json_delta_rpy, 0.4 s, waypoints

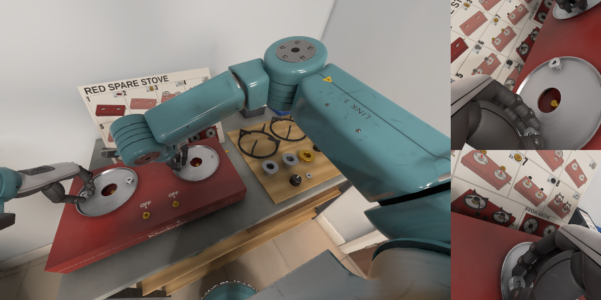R 505 -13 913, 2 3 -100, 82 -57 0, 9, tips 13 32 124, 25 58 125, 6 56 125. L 500 235 913, 3 3 -100, -82 57 0, 8, tips 17 -34 123, 24 -54 125, 6 -59 125. Base. Head -23 46. Camera 179 -31 1276, 64 -27 -72, -39 -92 0

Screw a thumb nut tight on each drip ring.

{"right": {"position": {"x": -0.4, "y": 0.3, "z": -0.2}, "rotation": {"roll": 0.1, "pitch": 0.3, "yaw": -3.7}, "grip": 0.00, "thumb": {"thumb_x": 9.9, "thumb_y": 22.2, "thumb_z": -8.0}, "index": {"index_x": -4.1, "index_y": -13.4, "index_z": -4.9}, "middle": {"middle_x": -0.1, "middle_y": -9.0, "middle_z": -4.3}}, "left": {"position": {"x": 1.5, "y": 1.6, "z": 0.2}, "rotation": {"roll": 0.1, "pitch": 0.3, "yaw": -4.1}, "grip": 0.00, "thumb": {"thumb_x": -9.0, "thumb_y": -18.1, "thumb_z": -7.2}, "index": {"index_x": -1.3, "index_y": 6.8, "index_z": -2.9}, "middle": {"middle_x": 0.6, "middle_y": 9.9, "middle_z": -3.9}}, "base": {"forward": 0.0, "left": -0.1, "turn_left": 0.0}, "head": {"pan": 0.1, "tilt": 0.0}}
